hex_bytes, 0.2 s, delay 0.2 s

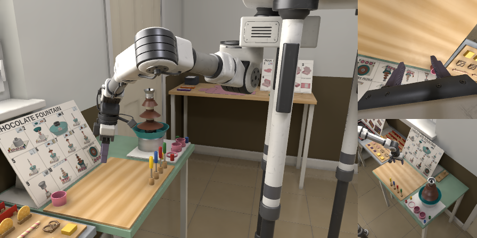R -266 422 950, -18 98 -4, 25 1 -97, 65. Base. Camera 562, 0 29 96, 100 0 0

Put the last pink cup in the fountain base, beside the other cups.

6148F78CB8167E0817682800800800
